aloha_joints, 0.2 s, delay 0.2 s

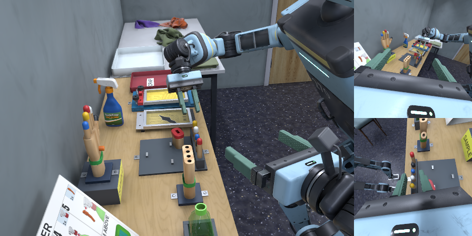R joints 92 47 -56 104 -73 74 -52, 492 -122 144, -13 72 -68, 99 17 0, 32. L joints 37 40 35 125 -61 78 -40, 414 308 305, 40 -91 -8, -91 -40 -6, 110. Torso joints 292. Base. Camera 575 744 636, -4 -86 -51, -100 7 -5
[0.644, 0.694, 0.604, 2.185, -1.066, 1.363, -0.695, 1.00, 1.601, 0.821, -0.974, 1.823, -1.266, 1.285, -0.912, 0.29, 0.292, 0.000, 0.000, 0.000]

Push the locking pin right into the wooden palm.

[0.644, 0.694, 0.604, 2.185, -1.066, 1.363, -0.695, 1.00, 1.488, 0.903, -0.959, 1.747, -1.214, 1.340, -1.182, 0.29, 0.292, 0.000, 0.000, 0.000]
